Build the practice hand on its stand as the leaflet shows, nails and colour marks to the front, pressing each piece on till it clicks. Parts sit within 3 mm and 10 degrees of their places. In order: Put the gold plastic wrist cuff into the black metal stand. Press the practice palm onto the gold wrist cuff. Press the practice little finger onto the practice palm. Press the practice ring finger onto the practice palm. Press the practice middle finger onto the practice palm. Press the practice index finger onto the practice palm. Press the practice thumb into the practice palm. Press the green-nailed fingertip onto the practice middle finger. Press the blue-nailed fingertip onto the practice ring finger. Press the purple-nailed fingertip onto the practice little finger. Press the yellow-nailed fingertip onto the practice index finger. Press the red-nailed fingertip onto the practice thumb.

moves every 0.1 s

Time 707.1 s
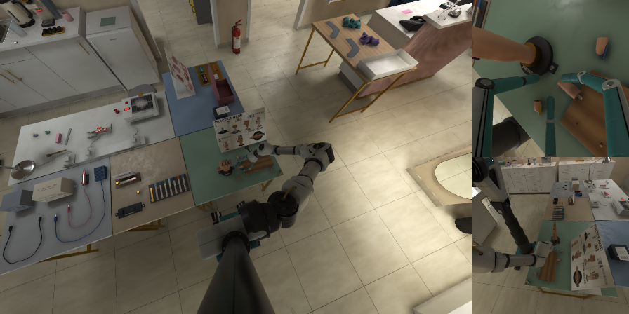C567 R504795358440579485577562519040t500473699i523513699m477514700e604679330

hold
R499499499500500500500
hold
hold
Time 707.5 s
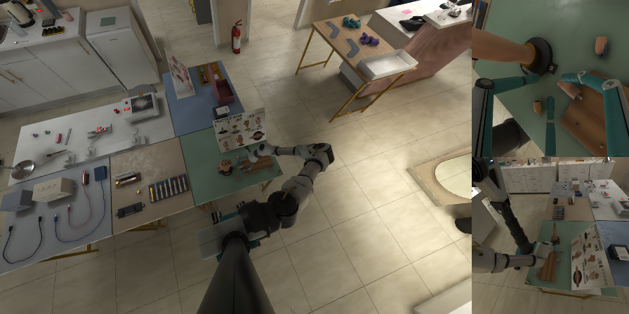C567 R504795358440579485576562518040t500473699i523513699m477514700e604679330

R499502501500496500500
R499507504500493500500
R499514504
R499520502
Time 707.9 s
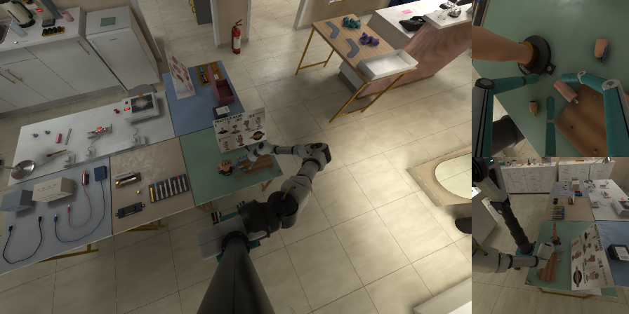C567 R504798359441578482575562522040t500473699i523513699m477514700e602681331

R500519499500498499500
R499515498
R499508499
R499503499501500500500
